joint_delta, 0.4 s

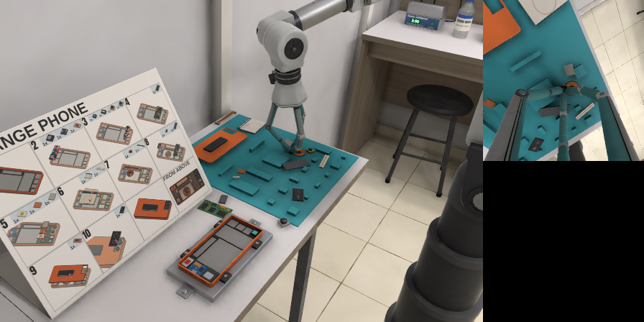R joints 74 45 -100 98 -106 80 30, 437 -197 24, -8 -14 -99, -88 -44 14, 3, tips 0 -9 199, 7 7 199, -4 2 197. Torso joints 437. Base. Camera 50 680 626, 43 -70 -56, -84 -54 3

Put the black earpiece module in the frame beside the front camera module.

R515508508517512519503498t500501500i499497499m500501500 B500500500
